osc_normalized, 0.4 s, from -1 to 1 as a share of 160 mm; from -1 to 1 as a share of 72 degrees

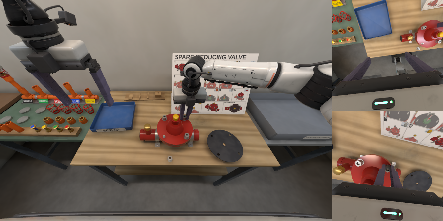R 499 -93 125, 0 0 -100, 6 -100 0, 18. L 409 250 318, 0 0 -100, -1 -100 0, 128. Base. Head 0 48. Camera 149 0 562, 67 0 -74, 0 -100 0

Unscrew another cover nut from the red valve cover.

[0.000, -0.003, 0.002, 0.000, 0.000, 0.497, 1.00, 0.000, 0.000, 0.000, 0.000, 0.000, 0.000, -1.00, 0.000, 0.000, 0.000, 0.000, 0.000]
